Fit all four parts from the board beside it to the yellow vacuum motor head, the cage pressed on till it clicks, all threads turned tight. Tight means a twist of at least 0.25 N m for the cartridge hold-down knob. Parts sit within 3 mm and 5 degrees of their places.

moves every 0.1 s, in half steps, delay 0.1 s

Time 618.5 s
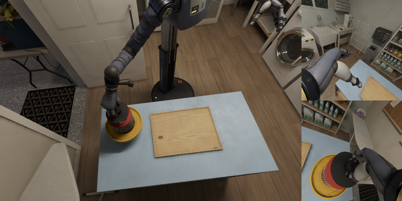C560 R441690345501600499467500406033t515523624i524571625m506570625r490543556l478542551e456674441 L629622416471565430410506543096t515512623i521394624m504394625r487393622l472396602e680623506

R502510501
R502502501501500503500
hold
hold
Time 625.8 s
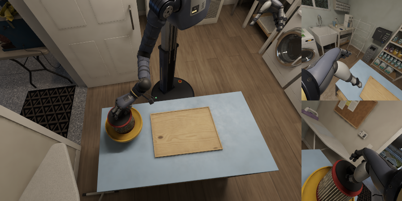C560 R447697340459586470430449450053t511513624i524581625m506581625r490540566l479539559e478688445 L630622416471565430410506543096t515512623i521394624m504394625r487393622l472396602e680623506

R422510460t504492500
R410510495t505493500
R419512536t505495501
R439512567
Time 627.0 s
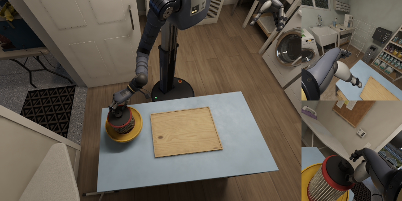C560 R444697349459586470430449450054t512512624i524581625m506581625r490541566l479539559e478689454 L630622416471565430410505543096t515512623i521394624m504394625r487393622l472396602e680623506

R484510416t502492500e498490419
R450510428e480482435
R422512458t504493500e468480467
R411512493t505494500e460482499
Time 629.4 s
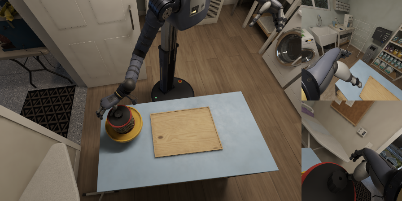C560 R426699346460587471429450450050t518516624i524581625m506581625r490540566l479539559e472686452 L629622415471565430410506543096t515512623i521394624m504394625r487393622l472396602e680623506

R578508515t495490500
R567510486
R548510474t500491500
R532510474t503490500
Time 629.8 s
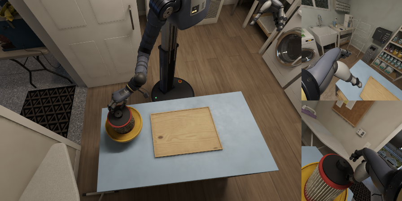C560 R441698351459586470430449450052t511514624i524581625m506581625r490540566l479539559e480689457 L630622416471565430410505543096t515512623i521394624m504394625r487393622l472396602e680623506

R517508484t505490500
Rt507490500
Rt507490500
R502510496t507491500
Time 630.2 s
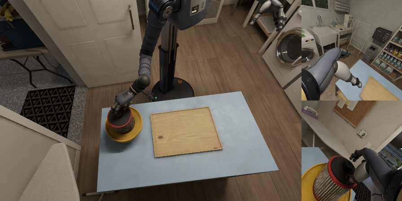C560 R446698348459586470430449450054t511512624i524581625m506581625r490540566l479539559e482690453 L629622416471565430410506543096t515512623i521394624m504394625r487393622l472396602e680623506

R500508496t508491500
R498502495
R495494493501500498500t508492501
R490492490507502490500
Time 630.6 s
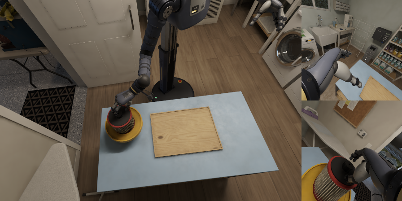C560 R446698348459587471430450450058t516508624i524581625m506581625r490540566l479539559e482690453 L629622416471565430410506543096t515512623i521394624m504394625r487393622l472396602e680623506

R485492490513502480500t502498500e479490464
R485496490516500475500t497505500
R486500492519500474500t496508500
R488508493520500472500t496507500
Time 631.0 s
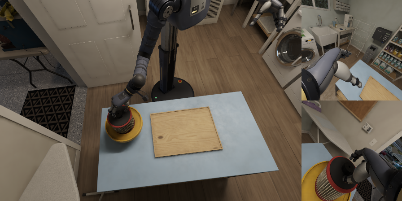C560 R443697346472594480423466446060t518506624i524581625m506581625r490540566l479539559e478688446 L629622416471565430410506543096t515512623i521394624m504394625r487393622l472396602e680623506

R490514493520500472500
R493516492519500474500
R494516494516500475500
R495514497512500482500
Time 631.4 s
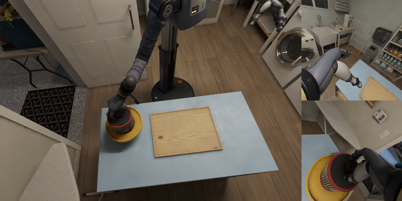C560 R442700345492600494419490443055t515511624i524581625m506581625r490540566l479539559e476686437 L629622416471565430410506543096t515512623i521394624m504394625r487393622l472396602e680623506

R496508498508500489500
hold
hold
hold
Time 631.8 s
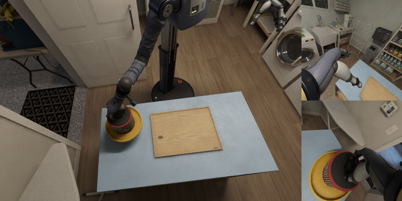C560 R442702345500600500418500442054t515512624i524581625m506581625r490540566l479539559e475684433 L629622416471565430410506543096t515512623i521394624m504394625r487393622l472396602e680623506

Rt500508500i500491500m500492500
Rt500512500i500488500m500488500
Rt500511500i500489500m500489500
Rt500503500i500495500m500495500
Rt500506498i499497499m500498499r500500499
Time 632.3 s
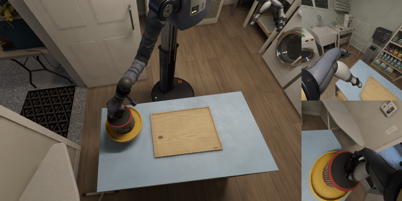C560 R442702345500600500418500442037t515519625i524571625m506572625r490540566l479539559e475684433 L629622416471565430410506543096t515512623i521394624m504394625r487393622l472396602e680623506

Rt501524493i498489497m500490496r500500497l500500498
Rt503539486i498482495m499482493
Rt504543483i498479493m499480492r500500497l501500497
R497498501500508500500t505543482i497478493m499479492r500500497
R498500499500524500500i497477493l501501498
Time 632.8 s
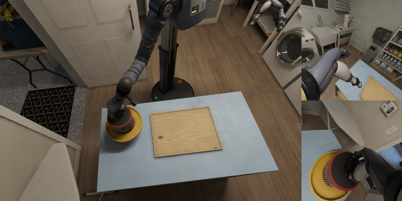C560 R442702345500600500418500443033t515522624i524569625m506570625r490540563l479539557e475684433 L629622416471565430410506543096t515512623i521394624m504394625r487393622l472396602e680623506

R498500499500536500500t505541484i497479494m500480493r500500497l500500498
R499500502500540500500t505536487i498483495m500482494l500500498e518498471
R498500504500542500500t507530491i498487496m500485495r500501497l500500498
R498500504500542500500t508522494i498491497m499489496r500501497l500501498
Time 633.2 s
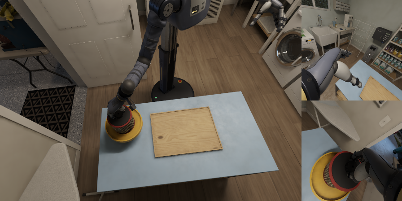C560 R442702344500600499407500462032t511522624i525568625m507571625r490540560l479540554e479684428 L630622416471565430410505543096t515512623i521394624m504394625r487393622l472396602e680623506

R498500504500540500500t509516497i498494498m499491497l500501498
R498500504501540498500t510512498i498496499m499493498r500501498l500501498
R500500504503542499500t510510498i498497499m499494498r500501498
R500500504502542501500t509515497i498495499m499491497l500501499
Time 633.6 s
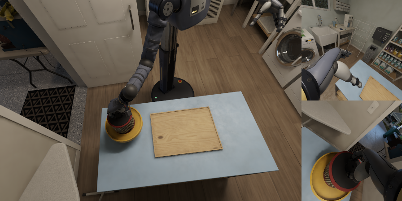C560 R442702344500600499400500491033t512521624i525567625m507571625r490541557l478541552e484683421 L629622416471565430410505543096t515512623i521394624m504394625r487393622l472396602e680623506

R500500504500542500500t508523495i498491498m499486496r500501499
R499500506500542500500t508534489i497485496m499480493
R502500505501534498500t509538486i497483495m498478492
R502500505503518499500t511536487i497485495m498479492
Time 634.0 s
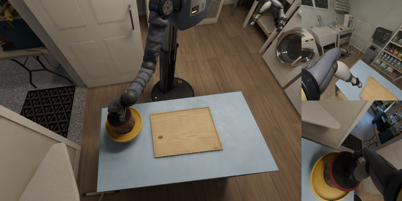C560 R441702344499600499402499521033t512522624i525567625m507572626r490542556l478542551e488680413 L629622416471565430410506543096t515512623i521394624m504394625r487393622l472396602e680623506

Rt513532489i497487496m498481493
Rt514529491i497489497m499483494
Rt514524494i497492498m498486495
R502500508t507512498i499496499m499492498
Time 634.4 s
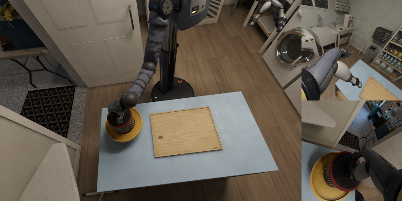C560 R441702344499600500404499527032t511522624i525566625m507572626r490543556l478542551e488679411 L629622415471565430410506543096t515512623i521394624m504394625r487393622l472396602e680623506

Rt499500500i500499500m500499500
Rt499499500i500501500m500501500
Rt500498500i499502500m500502500
Rt500497500i499503500m500503500
Rt501493500i499509500m500507500r500499502l500499501
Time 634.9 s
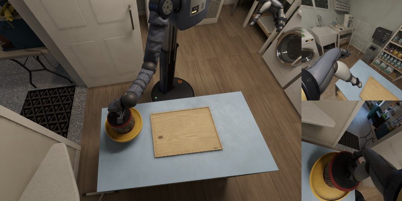C560 R441702344499600500404499528037t511520624i525569626m507574626r490543556l478542551e488679411 L629622416471565430410506543096t515512623i521394624m504394625r487393622l472396602e680623506

Rt503488499i499516499m499511499r500497503l501497503
Rt503491500m499507499r500498506l500499504
Rt503495500i499507499r500499504l500499503
Rt502500500i500501500r500500503l500501504
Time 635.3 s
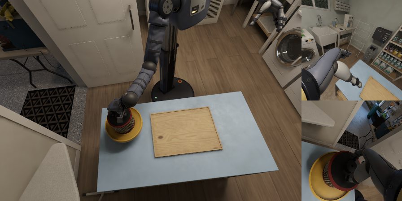C560 R442702345499600500404499529059t513510624i524584625m507584625r490540559l478539554e488680411 L629622416471565430410506543096t515512623i521394624m504394625r487393622l472396602e680623506

R500494500t501501500r500500502l501499504e509500496
R500484500i500499501r500500502l501499504e512498491
R500466500r500500502e517494484
R501444503r500500502e527490476
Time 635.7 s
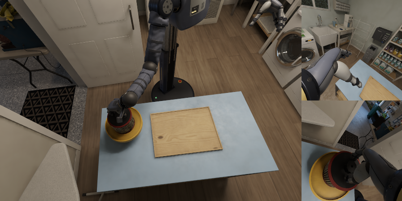C560 R441700345500600500404500529060t515509624i524585625m506584625r490540563l479539558e490679410 L629622416471565430410506543096t515512623i521394624m504394625r487393622l472396602e680623506

R513434518494500503500r500500502e545500483
R531436544486500509500e572518509
R543448568479500514500e597532534
R552462585474500518500e599540560
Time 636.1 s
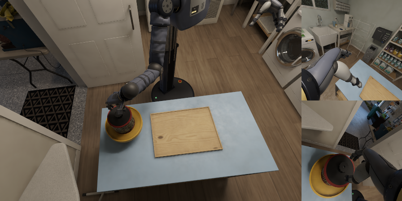C560 R444688349497600495404499528060t515509624i524584626m506584625r490540565l479539559e500680408 L629622416471565430410506543096t515512623i521394624m504394625r487393622l472396602e680623506

R552474585474502518500
R545482577478502515500
R533488556483500511500
R520494535489500508500
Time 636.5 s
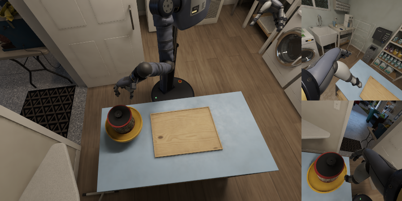C560 R455680366485596476405493530060t515509624i524584626m506584625r490540566l479539559e517688423 L630622416471565430410505543096t515512623i521394624m504394625r487393622l472396602e680623506

R511498517495500504500
hold
R502500501
hold
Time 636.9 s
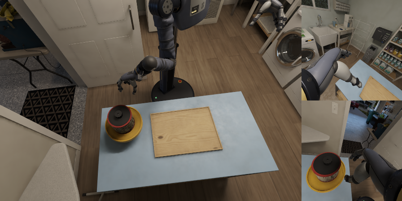C560 R457679371481594471405491530060t515509624i524584626m506584625r490540566l479539559e520690430 L629622416471565430410506543096t515512623i521394624m504394625r487393622l472396602e680623506

hold
hold
hold
hold
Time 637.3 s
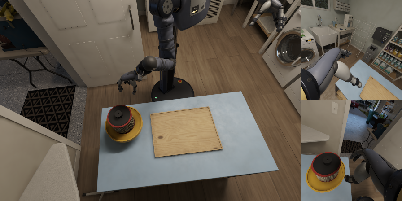C560 R457679371481594471405491530060t515509624i524584626m506584625r490540566l479539559e520690430 L629622416471565430410506543096t515512623i521394624m504394625r487393622l472396602e680623506

hold
hold
hold
hold
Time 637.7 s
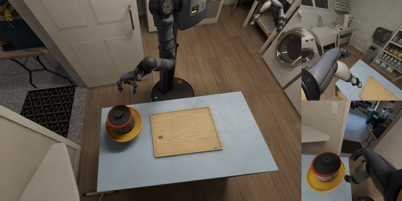C560 R457679371482594471405491530060t515509624i524584626m506584625r490540566l479539559e520690430 L629622416471565430410506543096t515512623i521394624m504394625r487393622l472396602e680623506

done
